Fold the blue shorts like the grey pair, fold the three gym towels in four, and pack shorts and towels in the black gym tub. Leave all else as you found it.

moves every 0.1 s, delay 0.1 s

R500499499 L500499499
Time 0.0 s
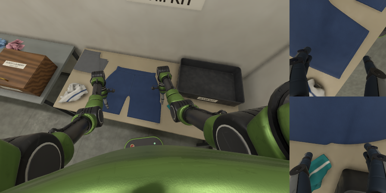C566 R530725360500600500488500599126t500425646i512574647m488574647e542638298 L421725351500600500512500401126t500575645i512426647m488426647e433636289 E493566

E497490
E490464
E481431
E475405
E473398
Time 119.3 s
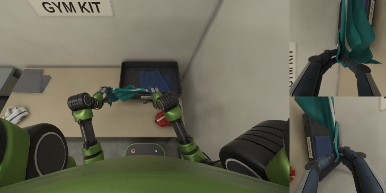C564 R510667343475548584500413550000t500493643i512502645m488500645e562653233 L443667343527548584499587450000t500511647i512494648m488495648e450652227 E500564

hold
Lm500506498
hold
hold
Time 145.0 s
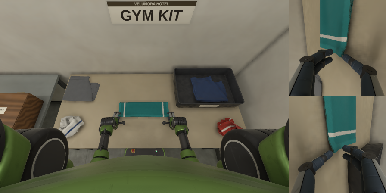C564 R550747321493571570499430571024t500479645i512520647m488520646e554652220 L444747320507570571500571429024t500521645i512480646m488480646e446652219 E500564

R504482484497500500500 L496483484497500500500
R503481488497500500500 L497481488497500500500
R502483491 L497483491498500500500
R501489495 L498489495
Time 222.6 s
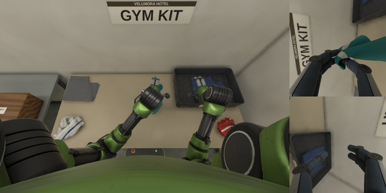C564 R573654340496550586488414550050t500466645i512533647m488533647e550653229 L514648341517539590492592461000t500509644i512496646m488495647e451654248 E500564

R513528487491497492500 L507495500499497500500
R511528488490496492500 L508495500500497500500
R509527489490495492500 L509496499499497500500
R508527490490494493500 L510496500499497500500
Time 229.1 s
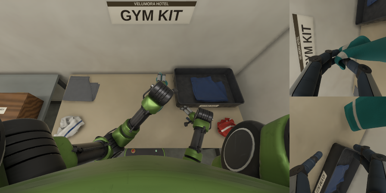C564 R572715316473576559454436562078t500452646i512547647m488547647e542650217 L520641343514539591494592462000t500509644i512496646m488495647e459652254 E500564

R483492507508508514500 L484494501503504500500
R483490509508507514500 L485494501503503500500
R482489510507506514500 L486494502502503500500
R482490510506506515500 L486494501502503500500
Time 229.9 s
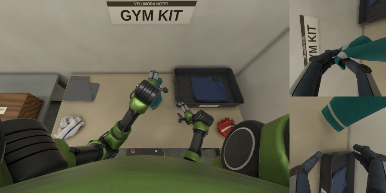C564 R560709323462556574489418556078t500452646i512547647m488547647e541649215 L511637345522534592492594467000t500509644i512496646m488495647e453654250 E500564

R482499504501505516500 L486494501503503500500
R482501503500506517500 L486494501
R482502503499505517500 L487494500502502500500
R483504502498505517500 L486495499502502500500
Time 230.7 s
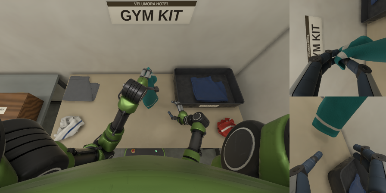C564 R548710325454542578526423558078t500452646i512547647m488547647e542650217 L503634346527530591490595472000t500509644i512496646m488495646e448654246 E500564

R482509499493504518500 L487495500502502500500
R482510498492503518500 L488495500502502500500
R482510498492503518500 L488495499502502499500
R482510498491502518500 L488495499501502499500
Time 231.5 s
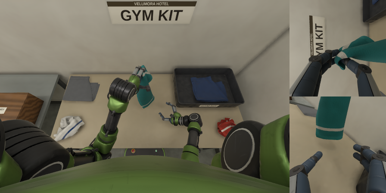C564 R535717325441534574560457568078t500452646i512547647m488547647e546652225 L494631347533526591490596476000t500509644i512496646m488495646e445654243 E500564

R483505498489498517500 L490496500
R484504497490498516500 L490497500501501499500
R486502498491498514500 L492497500
R487501498492498512500 L492497501501501500500
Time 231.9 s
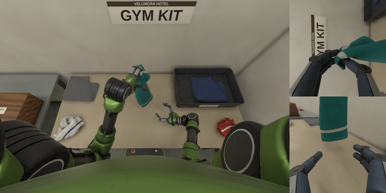C564 R529719324434531568565478573078t500452646i512547647m488547647e549653230 L491630347534525591490597477000t500509644i512496646m488495646e444654242 E500564

R489500498492497511500 L493498501501501500500
R490500498493497509500 L494498500
R492499498495498508500 L495498500500501499500
R493498498496498507500
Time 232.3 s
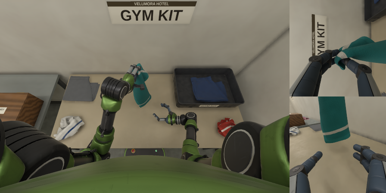C564 R525720324428528564565493576078t500452646i512547647m488547647e551654234 L488629348535524591490597478000t500509644i512496646m488495646e444654241 E500564

R495498498497498505500 L497498500
R497499499498499503500
hold
hold
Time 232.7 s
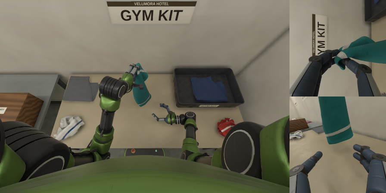C564 R523719323426526561564500577078t500452646i512547647m488547647e552654237 L488629348535524590491597477000t500509644i512496646m488495646e444654241 E500564

hold
hold
hold
L501500498
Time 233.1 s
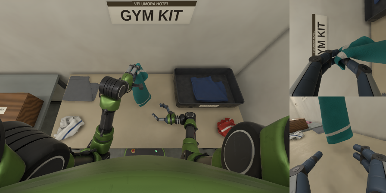C564 R523719323426526562564500577078t500452646i512547647m488547647e552654237 L488629348535524590491597477000t500509644i512496646m488495646e444654241 E500564

hold
hold
hold
hold
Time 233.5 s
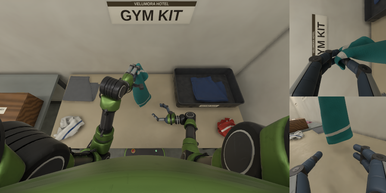C564 R523719323426526562564500577078t500452646i512547647m488547647e552654237 L488629348535524590491597477000t500509644i512496646m488495646e444654241 E500564

hold
hold
hold
hold
hold
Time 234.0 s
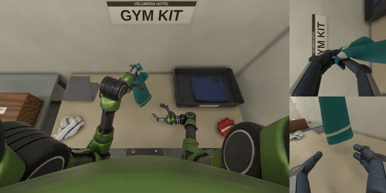C564 R523719323426526562564500577078t500452646i512547647m488547647e552654237 L488629348535524590491597477000t500509644i512496646m488495646e444654241 E500564

hold
hold
hold
hold
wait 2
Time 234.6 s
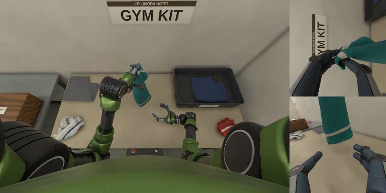C564 R523719323426526562564500577078t500452646i512547647m488547647e552654237 L488629348535524590491597477000t500509644i512496646m488495646e444654241 E500564

hold
hold
hold
hold
hold
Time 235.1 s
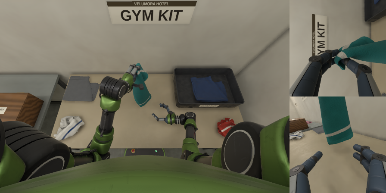C564 R523719323426526562564500577078t500452646i512547647m488547647e552654237 L488629348535524590491597477000t500509644i512496646m488495646e444654241 E500564

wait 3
L500500499500501500500
L501501501500503500500
L502503502499505501500
L503504503498507501500
L504506504498509501500
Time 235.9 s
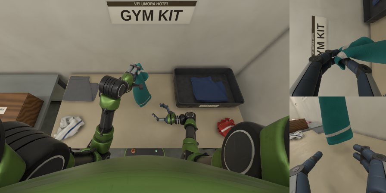C564 R523719323426526562564500577078t500452646i512547647m488547647e552654237 L488630349538525589490597477000t500509644i512496646m488495646e444654242 E500564

L504506505498511501500
L504506506498512501500
L503505505498513500500
L502504505498513500500
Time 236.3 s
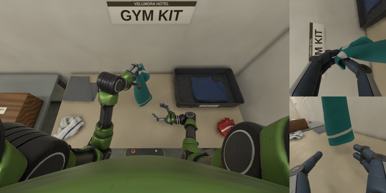C564 R523719323426526562564500577078t500452646i512547647m488547647e552654237 L490632351549528583486596476000t500509644i512496646m488495646e445654245 E500564

L502503504499513499500
L501502504499513499500
L500501503500513499500m500525486
L499500503500513499500
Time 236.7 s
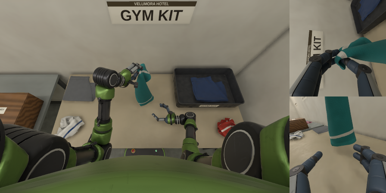C564 R523719323426526562564500577078t500452646i512547647m488547647e552654237 L491633352562529573483596477000t500509644i512496646m488495646e446654249 E500564

L498498503501513499500
L496498502501513498500
L495497501502513498500
L495496501502513497500
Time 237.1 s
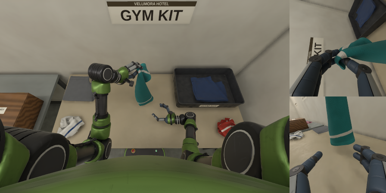C564 R523719323426526562564500577078t500452646i512547647m488547647e552654237 L491633353573527563481596481000t500509644i512496646m488495646e445654253 E500564

L494495500503513497500
L493493500503513497500
L492493499503512497500
L492493499503511497500
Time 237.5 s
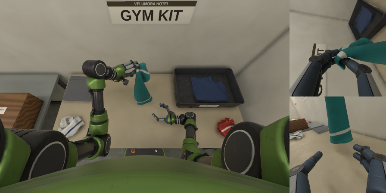C564 R523719323426526562564500577078t500452646i512547647m488547647e552654236 L489631354582522552482597487000t500509644i512496646m488495646e444653257 E500564

L492493499503509497500
L493494499503507498500
L495496498502505498500
L497497498502503499500
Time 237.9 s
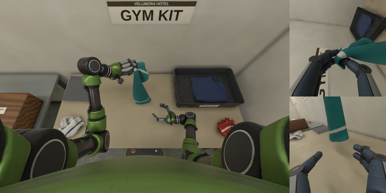C564 R523719323426526562564500577078t500452646i512547647m488547647e552654236 L487629353588518544484598492000t500509644i512496646m488495646e443652260 E500564

R500499499
hold
hold
hold
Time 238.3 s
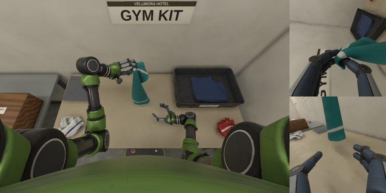C564 R523719323426526562564500577078t500452646i512547647m488547647e552654236 L486629353589517542485599493000t500509644i512496646m488495646e443652261 E500564

hold
hold
hold
hold
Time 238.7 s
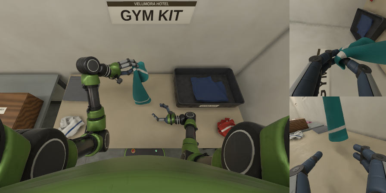C564 R523719323426526562564500577078t500452646i512547647m488547647e552654236 L486629353589517542484599493000t500509644i512496646m488495646e443652261 E500564

hold
hold
hold
hold
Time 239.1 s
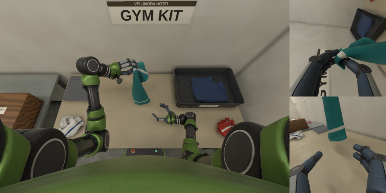C564 R523719323426526562564500577078t500452646i512547647m488547647e552654236 L486629353589517542484599493000t500509644i512496646m488495646e443652261 E500564

hold
hold
hold
hold
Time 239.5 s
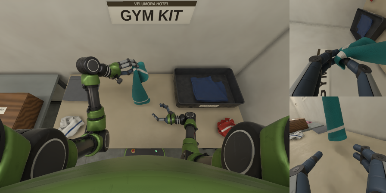C564 R523719323426526562564500577078t500452646i512547647m488547647e552654236 L486629353589517542484599493000t500509644i512496646m488495646e443652261 E500564

hold
hold
hold
hold
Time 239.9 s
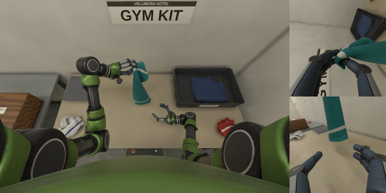C564 R523719323426526562564500577078t500452646i512547647m488547647e552654236 L486629353589517542484599493000t500509644i512496646m488495646e443652261 E500564

hold
hold
hold
hold
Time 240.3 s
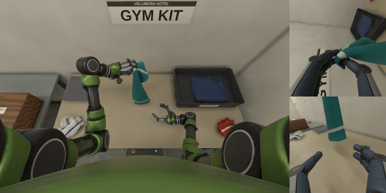C564 R523719323426526562564500577078t500452646i512547647m488547647e552654236 L486629353589517542484599493000t500509644i512496646m488495646e443652261 E500564

hold
hold
hold
hold
hold
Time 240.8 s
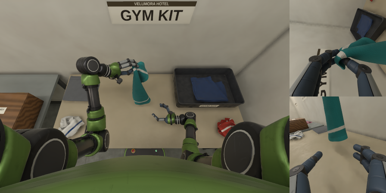C564 R523719323426526562564500577078t500452646i512547647m488547647e552654236 L486629353589517542484599493000t500509644i512496646m488495646e443652261 E500564

hold
L496500498500498500500
L491501498500495500500
L484502498500491500500
